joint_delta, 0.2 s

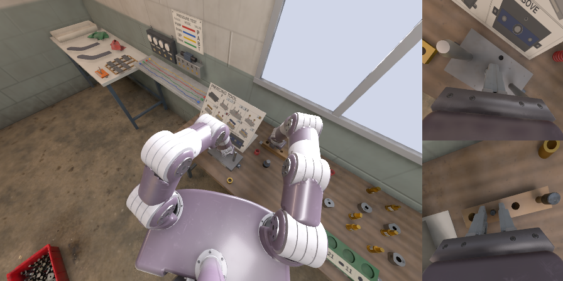R joints 5 73 6 78 -81 13 -71, 593 -284 61, 34 -25 -91, -58 -81 0, 28. L joints -26 38 63 61 -120 11 -40, 486 21 66, 43 -3 -90, -8 -100 0, 0. Torso joints 879. Base. Camera 13 13 892, 53 12 -84, 21 -98 0

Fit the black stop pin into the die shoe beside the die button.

R500510497491503500497500 L500503498499501500499501 B500500500
